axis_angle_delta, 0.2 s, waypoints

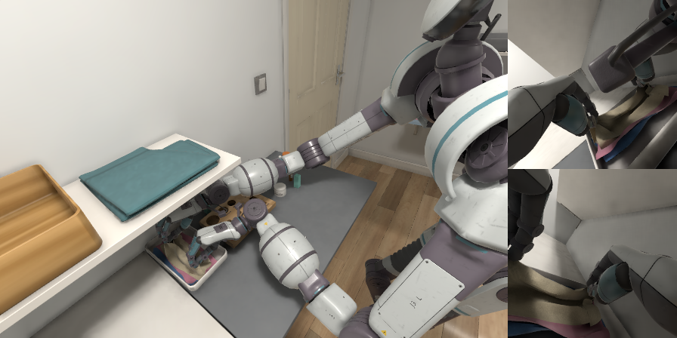R 886 144 66, 43 44 -79, 56 55 61, 0, tips 21 54 151, 29 67 153, 6 67 153. L 729 208 71, 43 43 -79, -56 -56 -61, 0, tips 21 -54 150, 30 -67 153, 5 -68 153. Base. Camera 356 604 755, 27 -78 -57, -96 -27 -9

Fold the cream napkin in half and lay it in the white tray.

right position: -0.2 -0.8 -0.5; rotation: -0.74 0.67 0.00 1.1; thumb: 0.2 0.8 -0.3; index: 0.0 -0.8 -0.3; middle: 0.0 -0.2 -0.1
left position: -0.2 -0.8 -0.6; rotation: 0.77 -0.39 0.51 0.8; gripper: 0.1; thumb: 0.2 -0.8 -0.3; index: 0.0 0.6 -0.2; middle: 0.0 0.1 0.0
base: -0.1 0.0 0.0
